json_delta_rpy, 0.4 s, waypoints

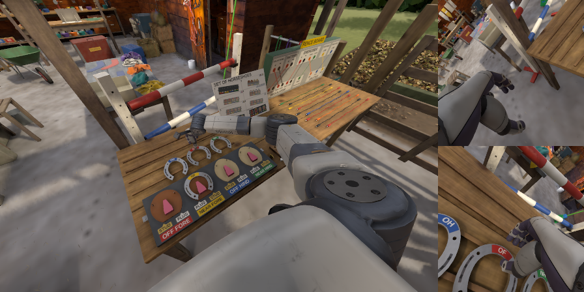R 655 -229 919, -7 0 -100, 100 0 -7, 38, tips 15 20 124, 22 73 126, 4 73 125, -12 74 122, -27 75 109. L 530 399 1147, 0 0 -100, -94 34 0, 67, tips 15 -6 124, 24 -87 126, 6 -88 125, -10 -41 66, -22 -39 60. Base. Camera 116 -44 1523, 55 -37 -75, -55 -83 0

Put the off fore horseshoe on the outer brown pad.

{"right": {"position": {"x": 4.6, "y": -4.5, "z": -39.9}, "rotation": {"roll": 0.2, "pitch": 0.2, "yaw": 0.0}, "thumb": {"thumb_x": -0.3, "thumb_y": 0.3, "thumb_z": 0.5}, "index": {"index_x": 0.0, "index_y": -0.4, "index_z": -0.1}, "middle": {"middle_x": 0.0, "middle_y": 0.1, "middle_z": 0.0}, "ring": {"ring_x": -0.5, "ring_y": 0.1, "ring_z": -0.1}, "little": {"little_x": 0.1, "little_y": -0.1, "little_z": -0.1}}, "left": {"position": {"x": -0.2, "y": 0.4, "z": 0.0}, "thumb": {"thumb_x": 0.1, "thumb_y": -0.1, "thumb_z": 0.0}, "index": {"index_x": 0.0, "index_y": -0.1, "index_z": 0.0}, "middle": {"middle_x": 0.0, "middle_y": 0.2, "middle_z": 0.0}, "ring": {"ring_x": 0.0, "ring_y": 0.0, "ring_z": -0.2}, "little": {"little_x": 0.6, "little_y": 0.1, "little_z": -0.5}}, "base": {"forward": 0.0, "left": -0.1, "turn_left": 0.0}}
